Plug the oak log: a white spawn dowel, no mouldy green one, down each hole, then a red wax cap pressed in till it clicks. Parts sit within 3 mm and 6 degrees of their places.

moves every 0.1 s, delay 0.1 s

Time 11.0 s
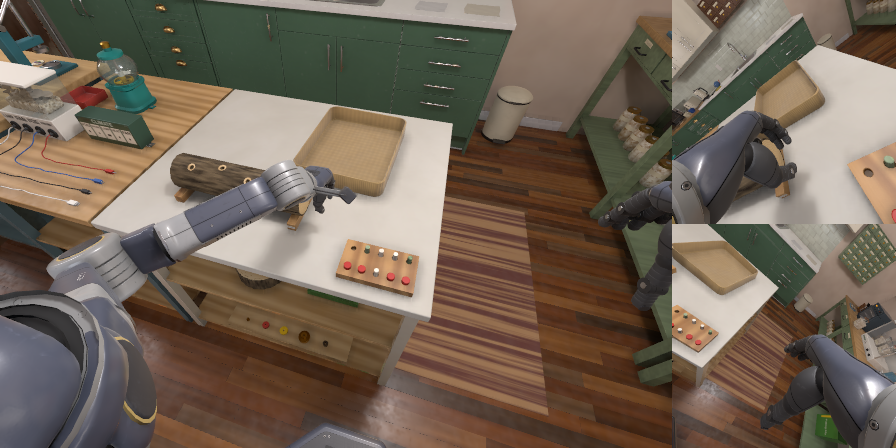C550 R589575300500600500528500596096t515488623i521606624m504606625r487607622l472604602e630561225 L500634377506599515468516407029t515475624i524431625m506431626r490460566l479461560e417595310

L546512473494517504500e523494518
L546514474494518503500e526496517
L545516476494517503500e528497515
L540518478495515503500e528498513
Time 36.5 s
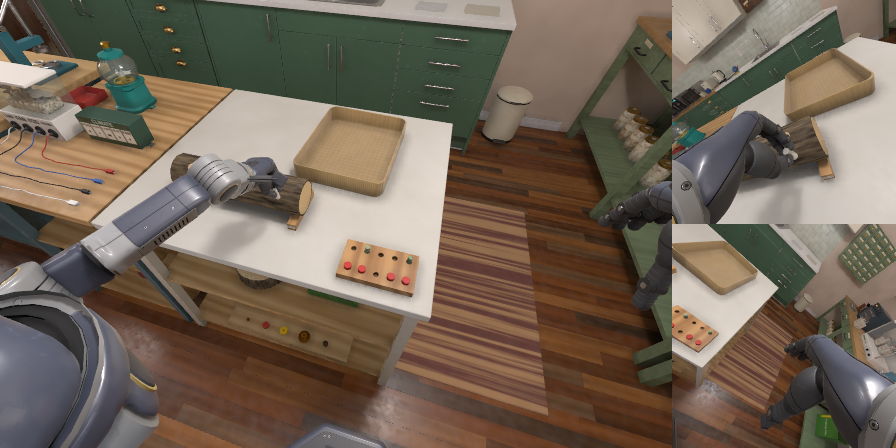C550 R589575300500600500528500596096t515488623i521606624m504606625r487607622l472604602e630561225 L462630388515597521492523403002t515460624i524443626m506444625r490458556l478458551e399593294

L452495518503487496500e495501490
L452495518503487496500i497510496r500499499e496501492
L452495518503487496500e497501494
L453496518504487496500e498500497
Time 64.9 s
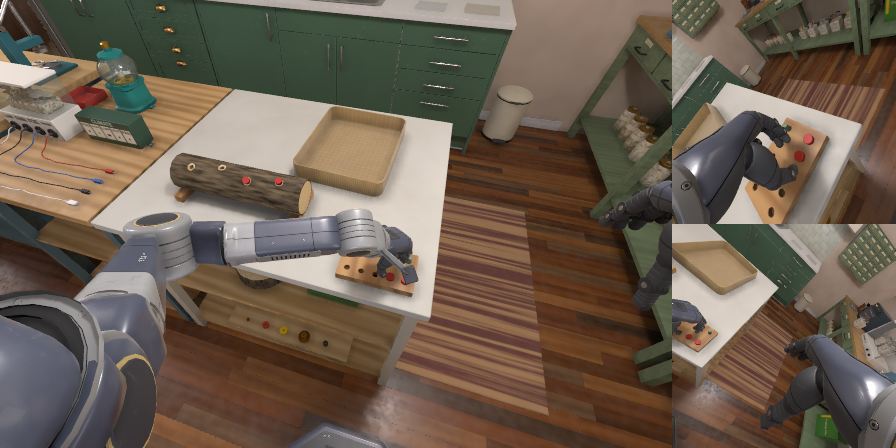C550 R589575300500600500528500596096t515488623i521606624m504606625r487607622l472604602e630561225 L535650343499600500426499433035t515478624i523428625m507428625r490459566l479461559e436595319

hold
hold
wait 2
L498499499
hold
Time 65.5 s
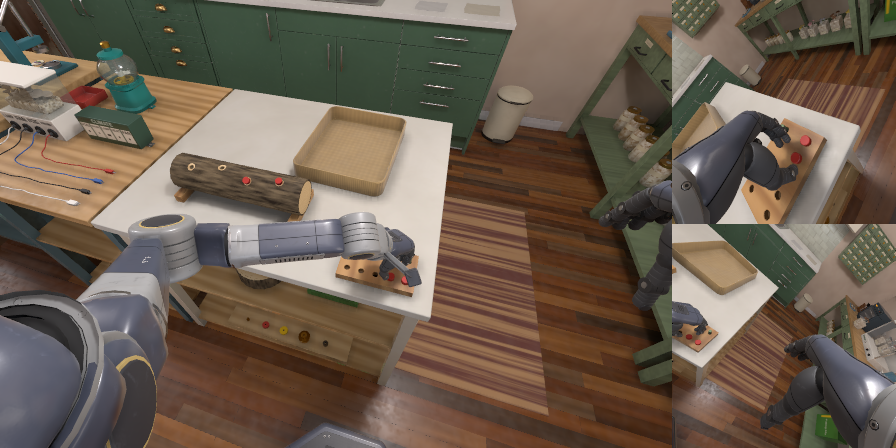C550 R589575300500600500528500596096t515488623i521606624m504606625r487607622l472604602e630561225 L535651343500600500426500433035t515478624i523428625m507428625r490459566l479461559e436595319

hold
hold
L499509500t500496500i500505500m500505500
L499517500
L498516500t500496500i500505500
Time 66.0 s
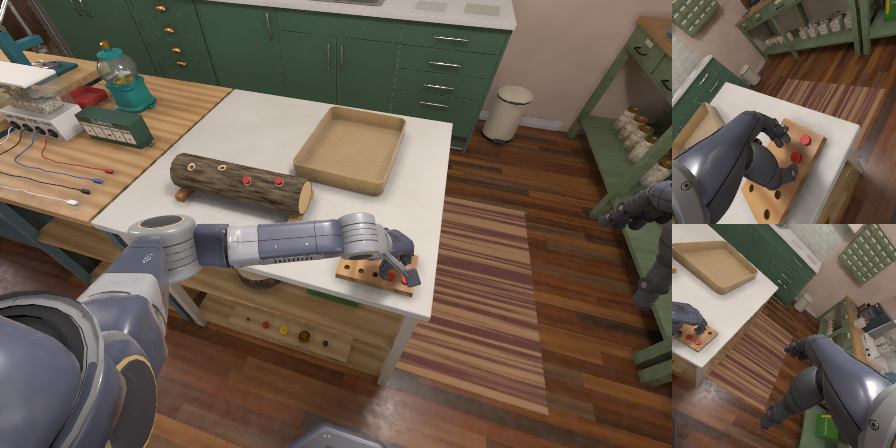C550 R589575300500600500528500596096t515488623i521606624m504606625r487607622l472604602e630561225 L535653343500600500426500433031t515477624i523430625m507430625r490459566l479461559e436597318

L499510500t500496500i500505500m500505500
L499505499i500505500m500505500
L499501499t499497500i500505500m500505500
Lt499497500i500505500m500505500
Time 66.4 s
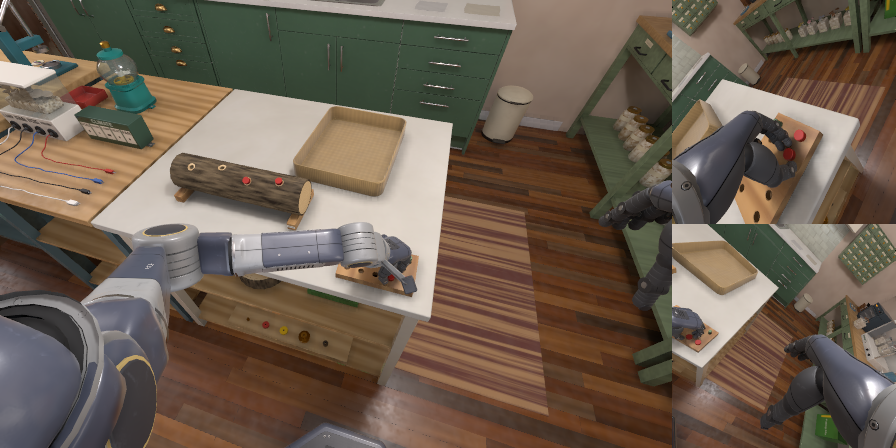C550 R589575300500600500528500596096t515488623i521606624m504606625r487607622l472604602e630561225 L535657343500600500426500433022t516473624i523436625m507436625r490459566l479461559e437599317

Lt500496500i500505500m500505500
Lt500496500i500505500m500505500
Lt500501500i500501500m500501500
L499500499t500496499i500502499m500502499r500500499
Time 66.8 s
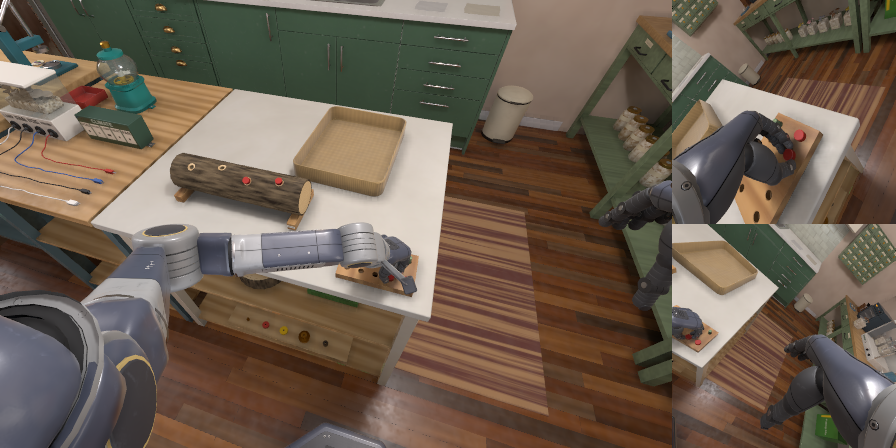C550 R589575300500600500528500596096t515488623i521606624m504606625r487607622l472604602e630561225 L535657343500600500426500433014t515470625i524441626m507441626r490459566l479461559e436599317

L499499499t501491498i499504498m499503498r500500497l500500498
L499493499t501488497i499505498m499505498
L498486500i499505498r500500497l501500497
L492480504t501489497i499507498m500506498r500500497e492488505
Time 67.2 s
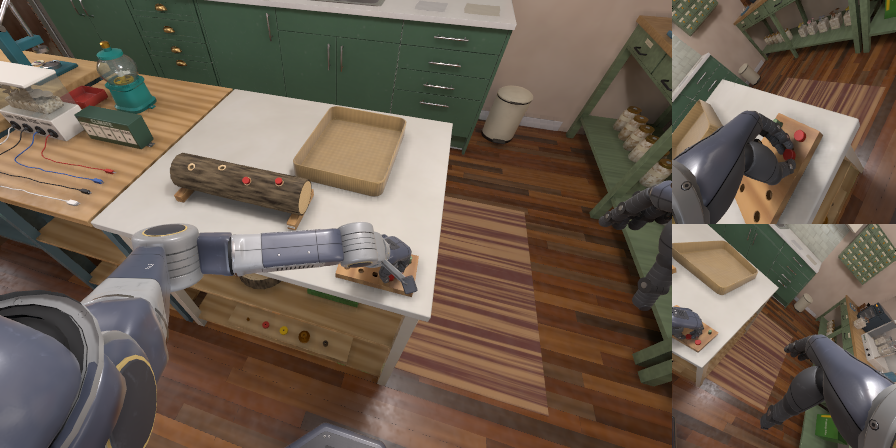C550 R589575300500600500528500596096t515488623i521606624m504606625r487607622l472604602e630561225 L535655343500600500426500433013t515469624i524441625m506441625r490460564l478460558e436598317

L484476509500499500500l501499498e486485504
L472475517500494500500m500505498r500500497l500500498e478488499
L462477523500488499500l500500498e473491494
L457480526501485499500e472493491
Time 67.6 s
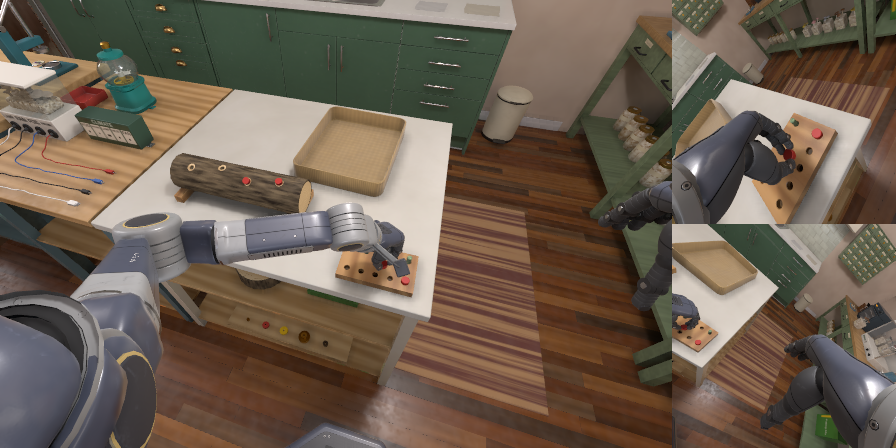C550 R589575300500600500528500596096t515488623i521606624m504606625r487607622l472604602e630561225 L528647347500600500428500430012t515469624i524442625m506442625r490460561l479460555e430594318

L455482528501485499500r500499497l500499498e474493490
L455485528500485499500e476494490
L456487528500485500500e478494490
L456488528501485500500r500499498l500499498e481494490
